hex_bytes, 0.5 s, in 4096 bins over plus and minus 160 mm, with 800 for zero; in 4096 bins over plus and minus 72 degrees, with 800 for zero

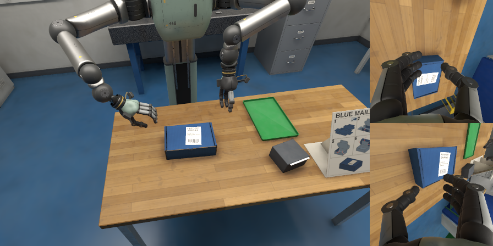R -190 662 651, 64 76 6, 76 -65 8, 50, tips 0 -35 145, 23 33 147, 0 33 147, -23 33 147. L 175 657 728, 4 94 -34, 8 -35 -93, 39, tips 0 29 145, 23 -28 147, 0 -28 147, -23 -28 147. Base. Camera 869, -3 72 69, 100 4 0

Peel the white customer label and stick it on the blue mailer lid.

80F8218058008008009AB800800800800800800800800800800800800800800800800800800AF3800800800800800800800800800800800800800800800
